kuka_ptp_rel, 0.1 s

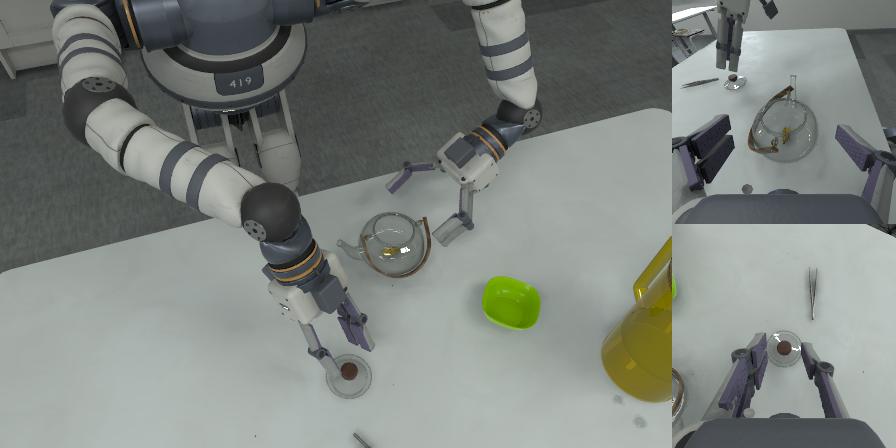R joints 121 3 74 49 99 56 -163, 644 14 81, 43 25 -87, 50 -87 0, 44. L joints 153 17 -18 99 70 -71 -156, 460 194 82, 23 -84 -49, -97 -22 -9, 120. Torso joints 380. Camera 919 -94 744, -58 20 -79, 32 95 0

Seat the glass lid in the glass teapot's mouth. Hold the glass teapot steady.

R: PTP_REL {A1 -0.11, A2 -0.09, A3 -0.01, A4 -0.16, A5 -0.01, A6 -0.07, A7 -0.06}
R: GRIP(43.5)
L: PTP_REL {A1 -0.16, A2 -0.10, A3 0.11, A4 -0.35, A5 -0.30, A6 -0.14, A7 -0.09}
